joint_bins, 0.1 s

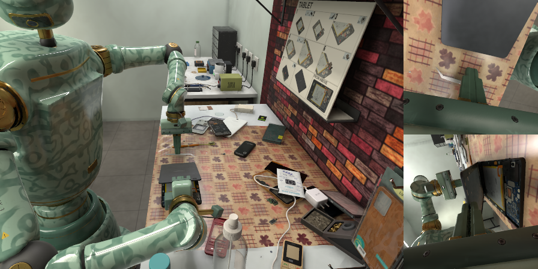R joints 45 32 -37 86 148 -93 35, 477 -75 84, -25 95 -19, 7 -18 -98, 3. L joints 104 48 -111 127 98 -76 28, 416 152 41, 5 -16 -99, -97 -26 0, 0. Torso joints 222. Base. Camera 606 -630 553, -11 87 -48, 99 13 1

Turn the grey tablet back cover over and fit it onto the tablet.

128 128 128 128 128 128 128 8 126 120 126 122 129 124 132 0 128 128 128 128
